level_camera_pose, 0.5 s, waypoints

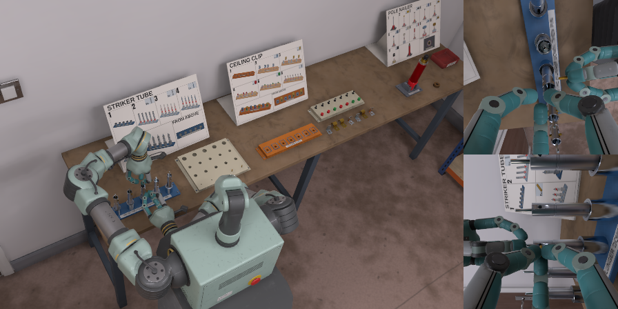R -134 1578 1036, -53 0 85, -43 87 -26, 0, tips 0 -8 147, 8 5 146, -6 4 147. L -172 1541 1076, 0 100 0, 80 0 -60, 10, tips 0 13 146, 11 -6 146, -11 -6 147. Base. Camera 1687, 9 78 62, 99 -11 0
R467895509447500585457587474000t500500500i500500500m500500500 L457885519500600500580500440010t500500500i500500500m500500500 B500500500

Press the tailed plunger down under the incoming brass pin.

R466894509447500585458587474000t500504498i495496497m505497497
